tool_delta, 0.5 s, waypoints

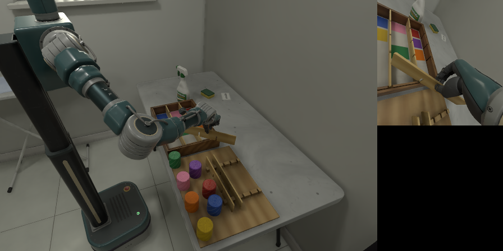R 91 647 763, 6 100 7, 32 -8 94, 1, tips 14 38 124, 23 54 125, 6 54 125, -10 43 56, -22 41 51. Base. Camera 815, 0 63 78, 100 0 0

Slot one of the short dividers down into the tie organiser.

R635580515498504428499t501512496i499493497m500494497r500500500l501499500 B500500500
